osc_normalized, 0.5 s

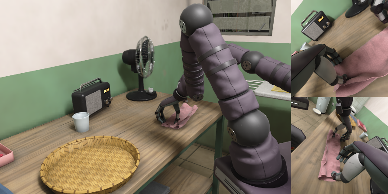R 670 70 891, 0 0 -100, -41 91 0, 42, tips 15 13 139, 21 71 141, 4 70 141, -13 71 136, -28 74 121. L 546 238 836, 1 1 -100, -76 -65 -1, 46, tips 15 -14 139, 21 -75 140, 4 -75 140, -13 -73 136, -28 -76 121. Camera -461 670 1339, 90 -28 -32, -30 -95 -3

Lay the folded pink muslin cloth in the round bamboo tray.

[0.000, 0.000, 0.000, 0.000, 0.000, 0.000, 0.26, 0.000, 0.000, 0.000, 0.000, 0.000, 0.000, 0.000, 0.000, 0.000, 0.000, 0.000, 0.000, 0.000, 0.000, 0.000, -0.056, -0.047, 0.030, 0.000, 0.000, 0.000, -0.46, 0.004, 0.108, -0.016, 0.000, -0.040, 0.007, 0.000, -0.036, -0.002, 0.000, -0.066, 0.000, 0.000, -0.066, 0.000]
